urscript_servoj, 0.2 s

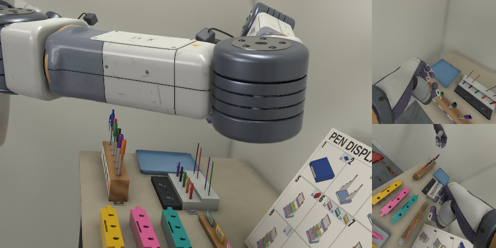R joints 99 78 -88 114 115 -66 -31, 453 -276 1032, 0 0 -100, 41 91 0, 3, tips 17 34 106, 18 61 108, 6 43 74, -10 40 66, -21 39 59. L joints 115 57 -122 126 43 -51 130, 557 161 1002, 27 -55 -79, -89 -45 0, 5, tips 17 -32 107, 18 -62 108, 6 -43 74, -10 -40 66, -21 -40 59. Torso joints 659. Camera -258 -826 1245, 73 64 -23, 68 -73 13
servoj([1.7333, 1.3577, -1.5426, 1.9975, 2.0035, -1.1603, -0.5444]) # right
rq_move(247) # right
set_thumb([0.017, 0.034, 0.106]) # right
set_index([0.018, 0.061, 0.108]) # right
set_middle([0.006, 0.043, 0.074]) # right
set_ring([-0.010, 0.040, 0.066]) # right
set_little([-0.021, 0.039, 0.059]) # right
servoj([2.0143, 0.9943, -2.1329, 2.2002, 0.7511, -0.8816, 2.2746]) # left
rq_move(241) # left
set_thumb([0.017, -0.032, 0.107]) # left
set_index([0.018, -0.062, 0.108]) # left
set_middle([0.006, -0.043, 0.074]) # left
set_ring([-0.010, -0.040, 0.066]) # left
set_little([-0.021, -0.040, 0.059]) # left
set_torso([0.659])

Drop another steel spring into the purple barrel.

servoj([1.7331, 1.3581, -1.5424, 1.9970, 2.0045, -1.1595, -0.5453]) # right
rq_move(246) # right
set_index([0.018, 0.060, 0.108]) # right
set_middle([0.006, 0.044, 0.074]) # right
servoj([2.0255, 0.7099, -2.1078, 2.0868, 0.9208, -1.0369, 2.2644]) # left
set_thumb([0.018, -0.032, 0.107]) # left
